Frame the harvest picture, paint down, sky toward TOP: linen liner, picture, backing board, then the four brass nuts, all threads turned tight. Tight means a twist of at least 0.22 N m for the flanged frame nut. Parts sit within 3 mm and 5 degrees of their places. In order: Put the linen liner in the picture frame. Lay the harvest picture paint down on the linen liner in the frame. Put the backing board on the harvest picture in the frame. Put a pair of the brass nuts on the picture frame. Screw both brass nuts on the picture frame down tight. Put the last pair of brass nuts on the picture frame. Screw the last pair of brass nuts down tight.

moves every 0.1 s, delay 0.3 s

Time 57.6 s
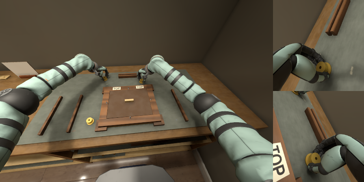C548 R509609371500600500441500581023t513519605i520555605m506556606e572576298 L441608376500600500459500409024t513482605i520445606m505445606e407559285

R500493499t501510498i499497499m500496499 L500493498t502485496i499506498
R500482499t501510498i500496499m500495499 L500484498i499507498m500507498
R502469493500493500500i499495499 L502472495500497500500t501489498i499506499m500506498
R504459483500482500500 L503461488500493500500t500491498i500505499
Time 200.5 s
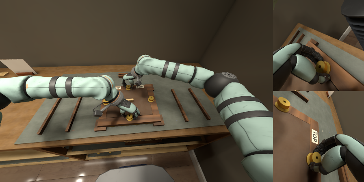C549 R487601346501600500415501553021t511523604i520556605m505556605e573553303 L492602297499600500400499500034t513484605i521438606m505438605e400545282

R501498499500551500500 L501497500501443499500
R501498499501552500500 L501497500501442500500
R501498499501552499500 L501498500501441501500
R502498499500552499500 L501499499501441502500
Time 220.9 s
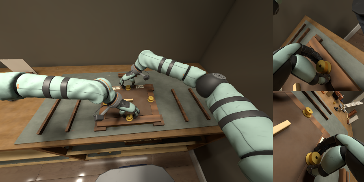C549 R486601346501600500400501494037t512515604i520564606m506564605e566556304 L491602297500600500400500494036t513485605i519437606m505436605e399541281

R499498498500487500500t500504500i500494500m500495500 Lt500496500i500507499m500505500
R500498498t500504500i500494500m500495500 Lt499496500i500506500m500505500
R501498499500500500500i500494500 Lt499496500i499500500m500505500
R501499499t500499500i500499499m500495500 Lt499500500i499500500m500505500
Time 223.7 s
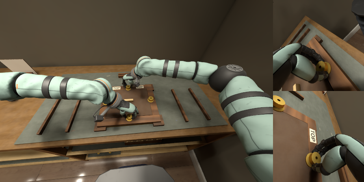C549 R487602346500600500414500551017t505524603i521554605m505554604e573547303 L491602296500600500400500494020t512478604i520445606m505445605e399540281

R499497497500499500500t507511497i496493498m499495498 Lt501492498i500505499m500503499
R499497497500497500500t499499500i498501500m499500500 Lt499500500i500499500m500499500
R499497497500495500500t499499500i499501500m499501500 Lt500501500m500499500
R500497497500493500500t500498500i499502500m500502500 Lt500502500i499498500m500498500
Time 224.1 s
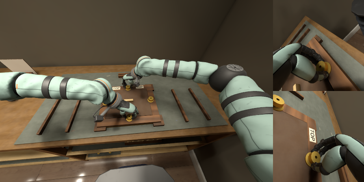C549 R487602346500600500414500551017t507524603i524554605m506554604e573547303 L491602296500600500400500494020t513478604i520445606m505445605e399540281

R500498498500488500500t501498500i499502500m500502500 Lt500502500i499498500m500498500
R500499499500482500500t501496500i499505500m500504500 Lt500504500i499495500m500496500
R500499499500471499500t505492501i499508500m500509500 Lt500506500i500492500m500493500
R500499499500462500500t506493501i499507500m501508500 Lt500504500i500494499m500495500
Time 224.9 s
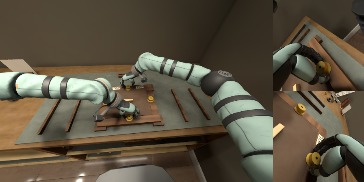C549 R486602346500600500400500499037t510515604i521563606m505565605e567556304 L491602297500600500400500494036t512485605i520436606m505437605e399540281

hold
hold
R500499500
R501500500501500499500 L500499500
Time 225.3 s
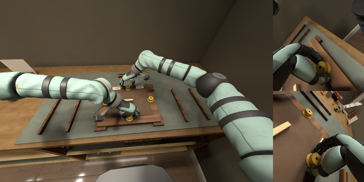C549 R486602346500600500400500494037t512515604i521564606m506564605e566556304 L491601296500600500400500494036t512485605i519436605m505437605e399540281

R501499500
hold
hold
R500498498500481500500t501501500i499497499m500499500 Lt500498500i501501500m500502500
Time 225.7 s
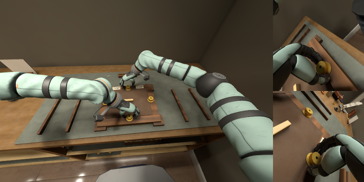C549 R487602346501600500400501494036t512515604i521564606m506564605e566556304 L491602297500600500400500494036t512485605i519437605m505437605e399540281

R500498498500464500500t501505500i499494499m500495500 Lt500494500i501504500m500505500
R499499498500473501500i500494500 L500499499i500505500
Ri500496500m500495500 Lt500495500i500505500m500505500
Rt500504500i500496500m500495500 Lt500495500i500505500m500505500
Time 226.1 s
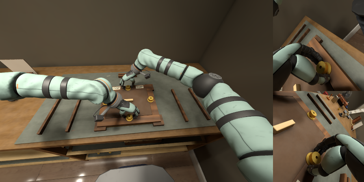C549 R486602346500600500405500468033t513516604i520561605m506563605e559557305 L491602297500600500400500494033t512483605i520438605m505438605e399540281

Rt500499500i500495500m500496500 Lt500495500i500505500m501505500
Rm500495500 Lt500500499i500505500m501505500
Rt500501500i499500500m499500500 Lt501493498i499502499m500503499
Rt501513497i499495498m499495498 Lt502481494i499507497m499508496
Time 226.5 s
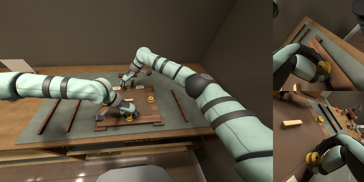C549 R486602346500600500408500460025t513520605i520557605m506557605e556557304 L491602297500600500400500494024t512479605i520443605m505444605e399540281

Rt502525492i498489496m499490495 Lt504470488i498513495m499513493
Rt503532487i498484494m500486493 Lt504468486i498515495m499514493
R501498499500502500500t504530488 Lt504469487
R501498499500513500500t503523492i499488496m500489496 L501498498
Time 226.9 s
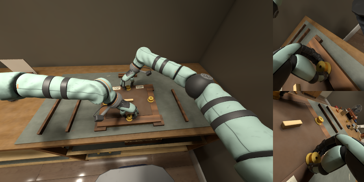C549 R486602346500600500408500460021t512521604i520555605m505555605e556557304 L491602297500600500400500494020t513478604i520445605m505446605e399540281

R501498498500526500500t503520494i499489497m499490497e524495500
R501498498500531500500m499491497
R501498499500532500500t506521493
R501498500500531501500t508524491i497489496m499488495
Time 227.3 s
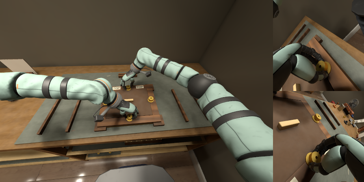C549 R487602346500600500404500473020t511522604i521555605m506554604e559558304 L491602297500600500400500494019t512477604i520445605m504446605e399540281

R501498500500529501500t510527490i497487495m499487494
R501498500500518500500t512529488i496486495m499485493
R500498498500506500500i496485494m500487494
Ri496484494 L501498499501500501500
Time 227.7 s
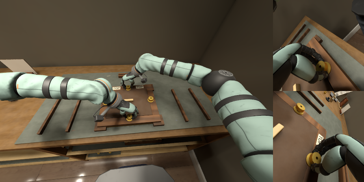C549 R487602346500600500403500524018t507524603i521554605m504554604e571551304 L491602297500600500400500494019t512477604i520445605m504446605e399540281

Rt513528488
L501498499500500500500
hold
Rt514529488
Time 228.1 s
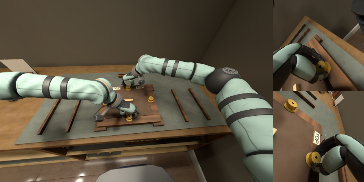C549 R487602346500600500404500529017t507524603i520555605m505553604e572550303 L491602297500600501400500494019t512477604i520445605m504446605e399540281

Rt511522493i498487496m500491497 Lt502476492i498511497m500510496
R500498498500499500500t504508498i499496499m500497499 Lt501492498i499504499m500504499
R500498498500496500500t500499500i500501500m500501500 Lt500501500i500499500m500499500
R500498498500494499500t500499500i500501500 Lt500501500i500499500m500499500
R501498498500491499500t501498500i500502500m500501500 Lt500501500i500498500m500498500
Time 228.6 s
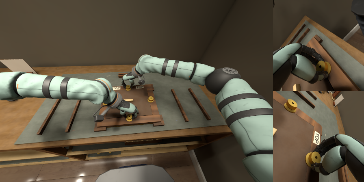C549 R487602346500600500404500529017t507524603i520555605m505553604e572550303 L491602296500600500400500494020t512477604i520445605m504446605e399540281

R501498498500486500500t501498500i500502500m500502500 Lt500501500i500498500m500498500
R500498498500482501500t502494500i500505500m500506500 Lt500505500i500494500m500494500
R500499498500482500500t503493501i500508500m500509500 Lt500507499i500493500m501493500
R501499499501486500500t504495501i500505500m501508500 Lt500505500i500495500
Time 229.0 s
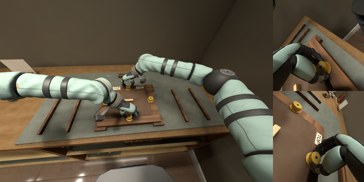C549 R487602346500600500401500515023t507521604i520558605m505556605e570553304 L491602297500600500400500494025t512480605i520442605m504444605e399540281

R500498499501492500500t504498501m501504501
Lt501500500
Rt502500500
Rm500499500
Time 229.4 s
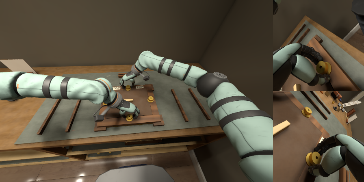C549 R486602346500600500400500494036t510515604i520564605m505564605e566556304 L491602297500600500400500494037t512486604i521436605m505437605e399540281

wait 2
R501490499t500498500i500502500m500502500 L500490498t500502500i499498500m501498500
R502481497 L499481499
R510473491 L490474505500499500500
R521471485e524482497 L480471512500498500500i500499500m500499500
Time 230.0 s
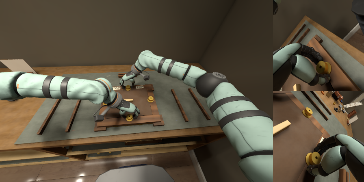C549 R486602346500600500400500493036t512515604i520564605m506564606e566556304 L491601297500600500400500494037t513485604i520436605m505437605e399540281

R532480479499499500500 L470480519500497500500
R539492474499498500500 L462493524500496500500
R542498472 L459499527500495500500
R543500472499499500500 L459500527500495501500
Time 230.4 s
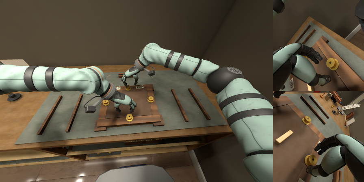C548 R493591342500600501400500493039t512513604i520566605m506566606e573550303 L485591301500600501400500492040t513487604i520434605m506435605e395535278

R542503472499498500500 L460503526500496501500
R539508474 L463508524500496500500
R526519482499499499500 L476518515e495510496
R512527491 L489527506501499501500
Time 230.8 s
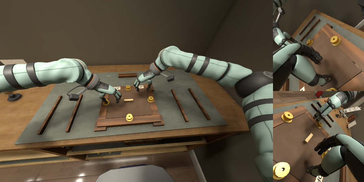C548 R513591329499600501400500491039t512513604i520566605m506566606e597548294 L465591314500600500401500484040t513487604i520434605m506434605e384538268

R504523497 L496523502
R501513499 L499513500
R500504498
R500500498 L501499498
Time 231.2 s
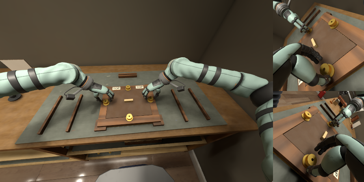C548 R520601325500600500400500490039t512513604i520566605m506566606e603552289 L458601319500600500402500482040t513487604i520434605m506434605e383542267

hold
hold
Rt501503500i500497500m500497500 Lt500497500i500502500m500503500
R499498499t501505500i500495500m500494500 L500499499t500495500i500505500m500505500
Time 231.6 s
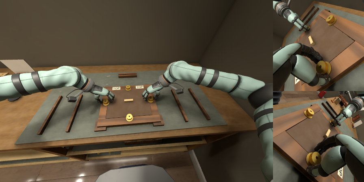C548 R520602325500600500400500490039t512513604i520566605m506566606e603553289 L458602319500600501402500482040t513487604i520434605m506434605e383543268

Ri500495500
Rt500505500i500495500m500494500 Lt500496500i500505500m500505500
Rt500504500i500495500m500494500 Lt500496500i500504500m500505500
Rt500504500i500495500m500494500 Li500504500m500505500
Rt500504500i500495500m500494500 Lt500497500i500504500m500505500
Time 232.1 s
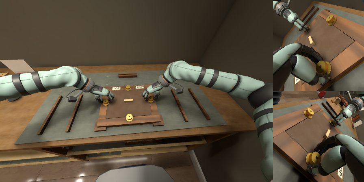C548 R520602324500600500400500490031t513517605i520561605m506560606e603553289 L458602319500600501402500482032t513483604i520439605m505439605e383543267

Rt500499500i500495500m500499499 Lt500499500i500504500m500505500
Rt500502500i500499500m500498499 Lt500501500i500504500m500505500
Rt501514496i499494498m499492496 Lt500494499i500502500m500503499
Rt502526491i498489496m499487495 Lt501481495i499507498m499508496
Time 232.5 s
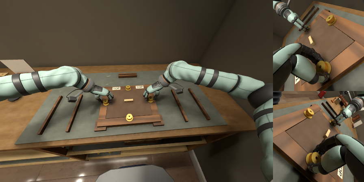C548 R520602325500600500400500490023t513520605i520556606m506556606e603553289 L458602319500600501402500482024t513481604i520443605m505444606e383543268

R501499499500502500500 L499499499500502500500t503470488i498513495m499513493
R500498499500513500500i498488496m500487495 L500498499500515500500t504468487i498515495m499515493
R500498499500526500500e509488494 L501498499500529500500t504469487i498516494m499516493
R501498499501531500500t503523492 L501498498500535500500i498517494
R501498500501532500500t506525491m499486494 L501498498500536500500t500469487m500514494
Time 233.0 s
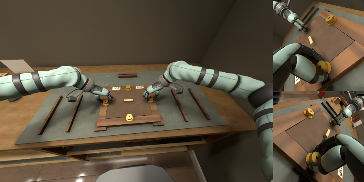C548 R520602324500600500400500491020t513522604i520555605m505555605e603553289 L458602319500600501401500483020t513478604i520445605m505446605e383543268

R501498500500532501500t509527490i497487496m498484493 L501498498500535500500
R501498500500529501500t511530487i497486495m498482492 L501498498500532500500e523502519
R500498498500518500500t512531486i497484494 L501498497500520500500t492471487i498518493m502511494
Rm500485493 L500498497500508501500
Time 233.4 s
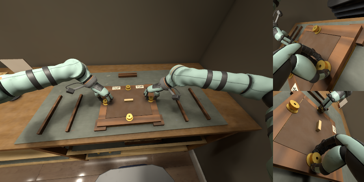C549 R520602324500600500408500539019t507523604i521554605m506555606e608546285 L458602319500600501407500536017t520476604i520444605m503449604e391549276

Rt514530487m499485493 Lt487471487m501508495
Lt485471487m500508496
Rt512523492i496487496m498488495 L498498496500500500500t490475490i498514495m500506497
R499498498500499500500t504508499i498496499m500496499 L498498496500499500500t495492498i499505499m500502499
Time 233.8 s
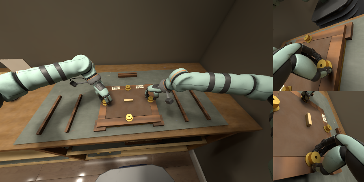C549 R520602324500600500418500557016t506525603i522554605m506553605e607545285 L458602318500600500418500557015t525476604i520444605m504452604e395548278

R499498498500497500500t500499500i500501500m501500500 L499498496500497500500t500501500i500499500m501500500
R500498498500494499500t500499500m501501500 L499498496500494500500t500502500i500499500m501499500
R500498498500491499500t501499500i501502500m501502500 L498498497500491500500t500502500i501498500m501498500
R499498498500486500500t501498500i500502500m501502500 L498499497500486501500i500497500m500497500
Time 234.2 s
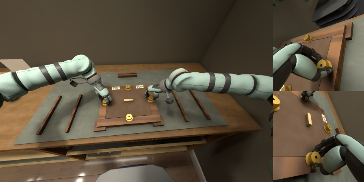C549 R520602324500600500418500557017t506524603i522554605m504553605e607545285 L458602318500600500417500556016t525476604i520444605m504452604e395548278

R499498498500481500500t502495500i500505500m501506500 L498499497500480501500t498505500i500494500m500492500
R499498498500475500500t504491500i499508500m501510499 L499498497500470500500t492507500i500493500m501487500
R499499498500473500500t505493501i498506500m501510499 L498498498500464499500t490506501i500496500m501486500
R499499499501482500500t505496501i498503500m500505500 L499499499500475499500t491503501i500499500m501492501
